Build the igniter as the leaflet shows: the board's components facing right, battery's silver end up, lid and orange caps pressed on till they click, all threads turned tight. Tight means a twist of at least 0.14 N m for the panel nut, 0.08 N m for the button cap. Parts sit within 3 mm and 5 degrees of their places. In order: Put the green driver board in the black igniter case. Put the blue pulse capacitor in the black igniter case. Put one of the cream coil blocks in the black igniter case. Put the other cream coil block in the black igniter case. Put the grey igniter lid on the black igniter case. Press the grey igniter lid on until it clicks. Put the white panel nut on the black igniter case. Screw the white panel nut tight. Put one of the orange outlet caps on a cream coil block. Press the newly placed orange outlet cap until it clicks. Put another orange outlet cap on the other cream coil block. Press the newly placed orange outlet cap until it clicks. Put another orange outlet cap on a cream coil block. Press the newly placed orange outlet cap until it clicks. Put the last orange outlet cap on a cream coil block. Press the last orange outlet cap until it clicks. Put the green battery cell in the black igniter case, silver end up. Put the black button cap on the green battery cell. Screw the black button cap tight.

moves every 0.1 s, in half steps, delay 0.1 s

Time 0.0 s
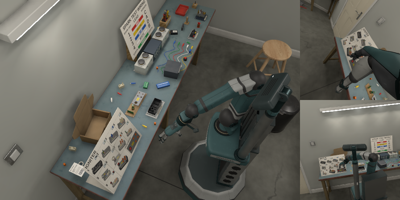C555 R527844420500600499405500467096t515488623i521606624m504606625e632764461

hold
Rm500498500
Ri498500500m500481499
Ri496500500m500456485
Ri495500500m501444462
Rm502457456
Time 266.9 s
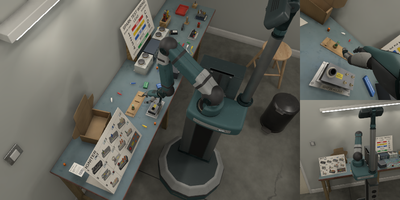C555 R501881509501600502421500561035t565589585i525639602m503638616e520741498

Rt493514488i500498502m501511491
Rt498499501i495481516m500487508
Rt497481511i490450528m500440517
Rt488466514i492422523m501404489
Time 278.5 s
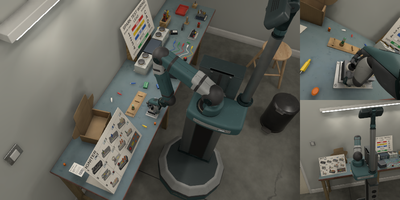C555 R499895499487598489434500575016t514525606i517567608m506545563e512758498

Rt503506498i501492497
Rt499500500i500499500
Rt500498500i500502500
Rt499495501i499504500
Rt500494500i499507500m500499503
Rt501493501i499507500m500499506
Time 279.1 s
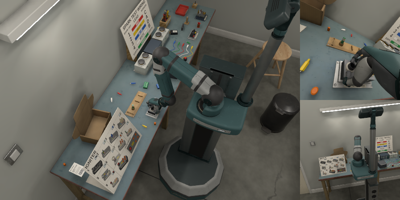C555 R500895500487598489434500576019t514523606i517570608m506545563e512758499

Rt501493501i499506500
Rt502494501i499505500m500500506
R502502499502498499500t503495501m500500506
R502498499505492496500t502498500i500501500m500500505
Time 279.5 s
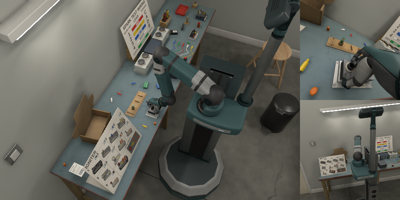C555 R500895500487598488435500576027t515518607i516577608m506543570e512757499

R500496500510484492500t501503499i501496499m500500503
R498496501513476489500t500509498i501491498m500500499
R498498501516470485500t500513497i502487496m500500497
R498498501516470485500i501490497
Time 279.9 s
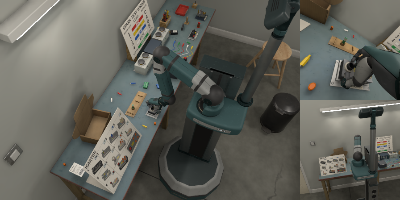C555 R500894500495600495425500566020t517522606i517572606m506543572e512755497

R499498498516470487500t500495501i499505502m500500503
R497500499519468488500t500493502i499508503
R497500499520468490500t500492502i499508503
R499500498520470490500t500497501i500503501
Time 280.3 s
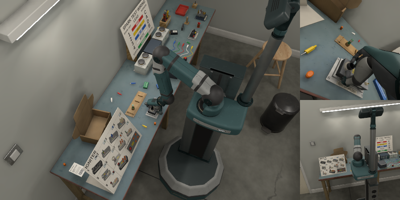C555 R500894501504600508412500547023t517521606i517574608m506543574e512755496

R499500498520470492500
R499500498521470494500i500499499
R499500498521472494500
R499500498521472494500
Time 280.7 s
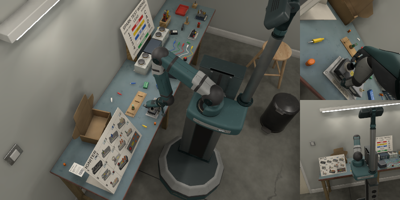C555 R500894501506597524403500526025t517519607i517575608m506543574e510756495

R499502498520476496500
R500506500514482499500
R500508500508490499500
hold
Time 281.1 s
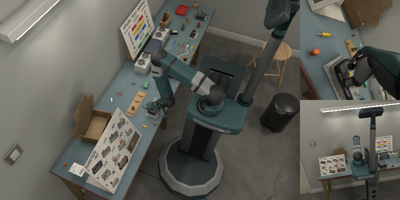C555 R500894502504593537401500510025t517519607i516575607m506543574e509758494

hold
Rt500504500i500495501
hold
Rt500504500
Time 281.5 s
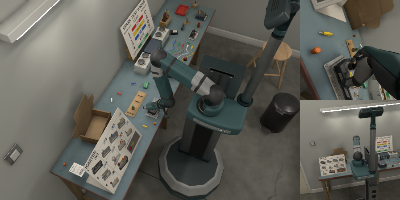C555 R500894502503592538400500509021t517521607i517572607m506543574e509759494

Ri501495500
Rt500497500i501495500
hold
Rt500497500i501495501
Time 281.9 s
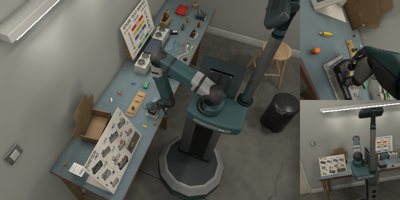C555 R500894501503592538400500509020t517521606i517568607m506543574e509759494

hold
Ri500495500
Ri501495500
Ri500498500
Rt500505499i501496498m500500499
Rt500511497i501491496m500500497
Rt501514496i502487494
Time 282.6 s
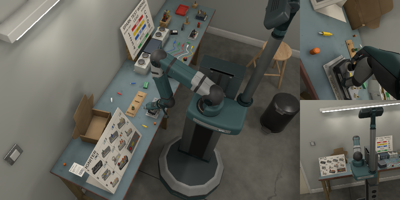C555 R500894502503592538400500509017t516522606i518565607m506543574e509759494

Rm500500497
Rt502513496i503485494m500500497
Rm500500497
Rm500500497
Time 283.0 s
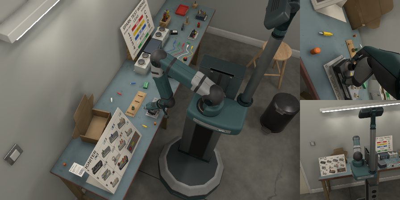C555 R500894501503592538400500509015t517524607i518565608m506543570e509758494

Rt501512495m500500497
hold
R503506501494508500500m500500497
R503506501487514501500
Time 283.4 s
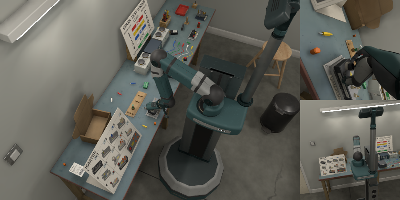C555 R500894501503593537401499510015t517525607i518565608m506543566e509758494

R503504501484520502500
R503504501482524503500m500501498
R503506501480526504500
R503504501480526504500
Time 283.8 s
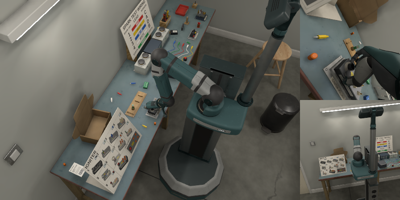C555 R500894501505597526403499524015t513525608i519566608m506544564e510756495

R503504503483526505500
R503504503483526505500t507512494
R503504503483526507500
R503504503484528508500t510512494
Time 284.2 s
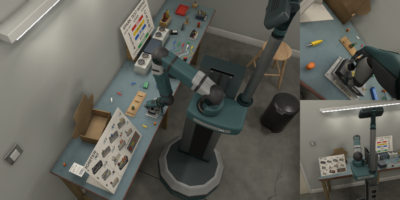C555 R500895501505599512409500541015t509525607i519565608m506545563e511755496

R503504503484528508500
R503504501484528508500
R503504503484528508500
R505504502485528510500
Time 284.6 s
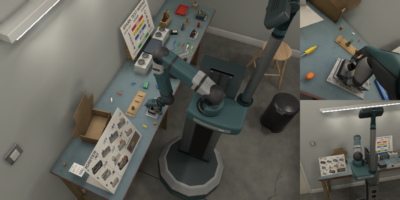C555 R500895500500600500418499557015t514525608i519565608m506545563e512756497

R505504502485528512500
R505504502485526512500
R505506502487524510500t508512494
R505506502488520509500
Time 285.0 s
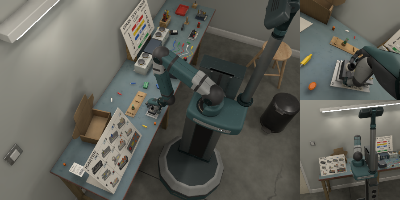C555 R500895500490599491429499571015t513525607i519566609m506545563e512757498

R505506502493514505500
hold
R506504504
hold
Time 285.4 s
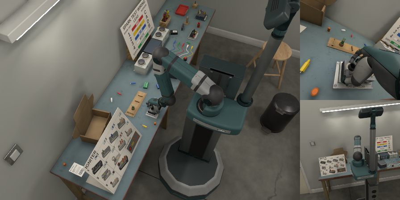C555 R499895500486598489434499575015t520525607i519565608m506545563e512758498

hold
Rt501509497i501488494
R505502502t500503499i500496499
R505494502t500499500i500501500
R504484500499500498500t499496501i499503500
R503474501503494497500t499494500i499505500
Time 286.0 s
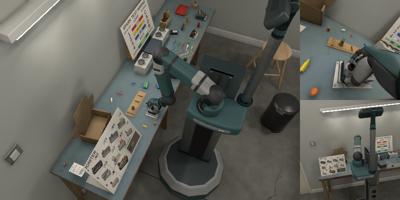C555 R500894500487599489434500575016t520525607i520567609m506545563e513756498

R501468502506488493500t497493499i498509499m500499505
R500468500508486493500t498497499i498507499m500500506
R500472500506486493500t498499499i498504499m500500506
R500484500504492494500t499501500m500500506
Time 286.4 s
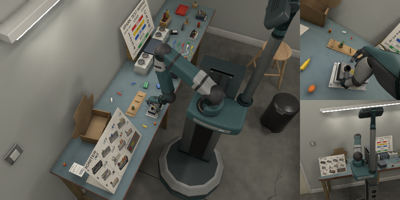C555 R500888500492599492428500569026t518518607i518575608m506544568e515748496

Rt499501500m500499505
R499500498500500500500
Rm500500502
hold
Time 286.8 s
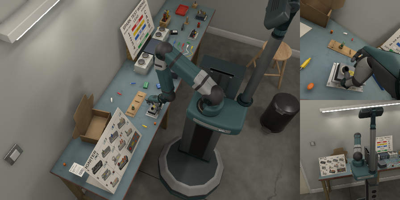C555 R500886500494600493426500568025t517519607i517575608m506543573e515747496

Rt500499504i499503506
Rt501491512i498512514
Rt500480517i498524516
Rt496472512i500526509
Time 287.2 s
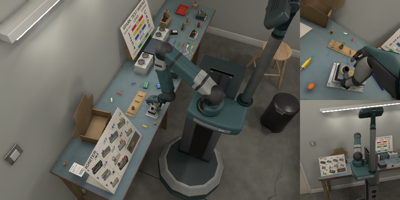C555 R500886500494600493426500568040t517511618i514588622m506543574e515747496

Rt498477505i501516502
Rt500488500i501507500
Rt501495499
hold
